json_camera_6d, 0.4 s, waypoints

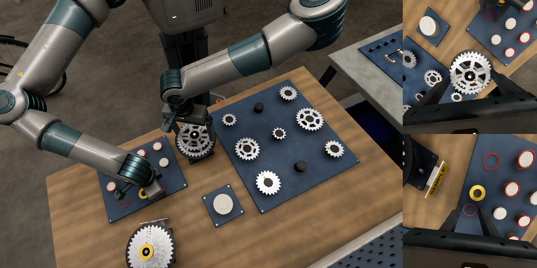R -164 207 782, 7 43 90, -57 -73 39, 53. L -26 -1 735, 16 45 88, -95 -18 26, 123. Base. Camera 799, -6 -43 -90
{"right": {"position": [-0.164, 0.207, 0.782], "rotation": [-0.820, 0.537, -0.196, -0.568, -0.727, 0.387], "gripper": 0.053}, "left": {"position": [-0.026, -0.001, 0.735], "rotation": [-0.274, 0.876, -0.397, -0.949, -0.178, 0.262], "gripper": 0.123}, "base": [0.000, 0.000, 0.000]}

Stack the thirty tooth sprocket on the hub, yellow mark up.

{"right": {"position": [-0.163, 0.208, 0.784], "rotation": [-0.820, 0.537, -0.196, -0.568, -0.726, 0.388], "gripper": 0.053}, "left": {"position": [-0.023, 0.001, 0.737], "rotation": [-0.282, 0.874, -0.395, -0.954, -0.210, 0.214], "gripper": 0.113}, "base": [0.000, 0.000, 0.000]}
